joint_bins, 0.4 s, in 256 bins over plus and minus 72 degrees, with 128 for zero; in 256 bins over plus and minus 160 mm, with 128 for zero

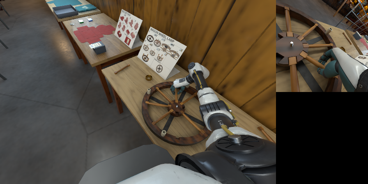R joints 30 40 56 68 -87 -81, 458 -475 839, -3 -3 -100, 50 87 -4, 14, tips 14 31 125, 24 61 126, 7 61 126, -10 43 56, -22 42 51. Torso joints 407. Base. Camera 67 -31 1503, 58 -21 -78, -34 -94 0

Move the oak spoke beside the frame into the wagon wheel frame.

128 128 128 128 128 128 76 128 122 128 128 134 128 128 136 128 128 127 130 128 126 130 128 128 128 128
